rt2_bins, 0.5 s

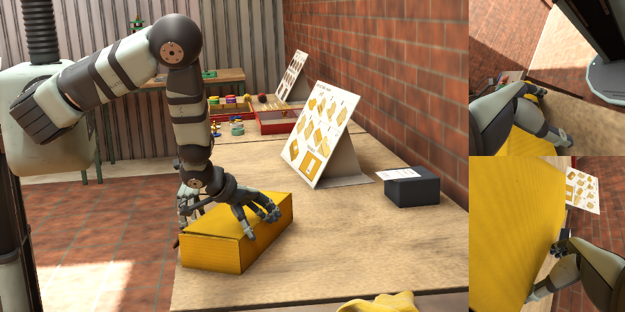R 476 -177 72, 47 -32 -82, 59 81 2, 81, tips 12 -10 103, 17 91 103, 3 89 105, -11 90 102. L 343 25 37, 11 -8 -99, 55 84 -1, 81, tips 13 11 103, 18 -88 105, 4 -90 105, -19 -83 104. Base. Camera 262 -1328 537, 14 96 -25, 98 -16 -7

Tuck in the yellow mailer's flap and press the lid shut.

0 128 128 128 128 128 128 0 129 128 128 128 128 128 128 128 128 128 128 128 126 130 118 120 116 129 0 128 128 128 128 128 128 128 128 128 131 122 127 128 128 128
